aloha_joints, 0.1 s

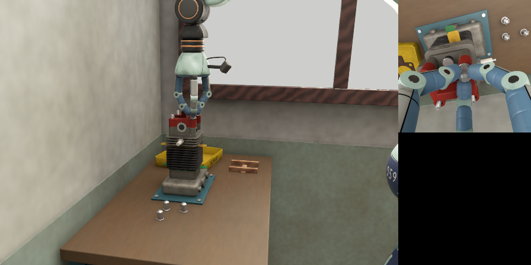R joints 13 38 80 1 56 -50, 561 -138 234, -1 -1 -100, 80 59 -1, 8, tips 0 -12 146, 11 6 146, -11 5 146. Torso joints 299. Base. Camera 520 792 411, 2 -97 -25, -100 -3 1
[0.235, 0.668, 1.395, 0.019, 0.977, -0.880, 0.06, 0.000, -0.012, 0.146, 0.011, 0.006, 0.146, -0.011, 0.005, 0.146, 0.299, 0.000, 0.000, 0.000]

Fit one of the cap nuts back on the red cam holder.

[0.234, 0.672, 1.390, 0.022, 0.982, -0.394, 0.00, 0.000, -0.002, 0.141, -0.001, 0.000, 0.139, 0.001, -0.003, 0.139, 0.299, 0.000, 0.000, 0.000]
